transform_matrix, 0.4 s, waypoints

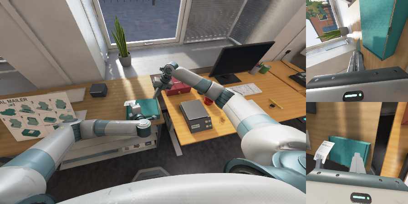R 647 -102 140, 1 37 -93, 0 -93 -37, 0. L 581 70 167, 88 27 -39, -41 0 -91, 0. Base. Head -9 52. Camera 131 -12 756, 61 -9 -79, -15 -99 0
right matrix: 1.000 -0.005 0.005 0.647 -0.006 -0.929 0.370 -0.102 0.003 -0.370 -0.929 0.140; gripper: 0.000
left matrix: 0.250 -0.406 0.879 0.581 -0.962 0.003 0.274 0.070 -0.114 -0.914 -0.390 0.167; gripper: 0.000
base: 0.000 0.000 0.000
head: -0.150 0.907

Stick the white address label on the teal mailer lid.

right matrix: 1.000 -0.005 0.005 0.647 -0.006 -0.929 0.371 -0.102 0.003 -0.371 -0.929 0.140
left matrix: 0.231 -0.498 0.836 0.581 -0.962 0.009 0.272 -0.017 -0.143 -0.867 -0.478 0.164
